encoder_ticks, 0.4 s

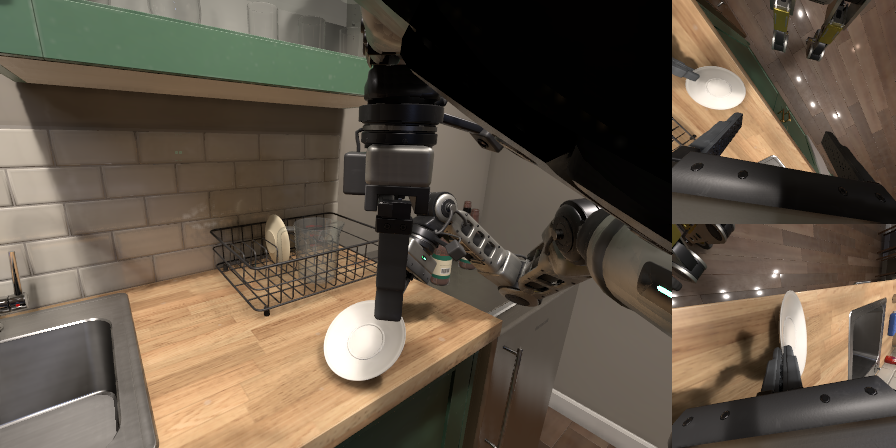R joints -11 48 31 138 -96 94 -110, 329 -276 91, 40 47 -79, 51 61 61, 2. L joints 119 8 -84 91 -60 98 -93, 339 -41 261, 0 0 -100, 0 100 0, 110. Torso joints 428. Camera 349 248 390, 14 -95 -27, -99 -15 2
1923,2598,2401,3616,957,3114,800,2,3406,2135,1090,3087,1361,3165,994,110,428

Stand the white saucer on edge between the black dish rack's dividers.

2034,2668,2300,3591,945,3092,836,0,3408,2135,1091,3085,1362,3167,993,110,426
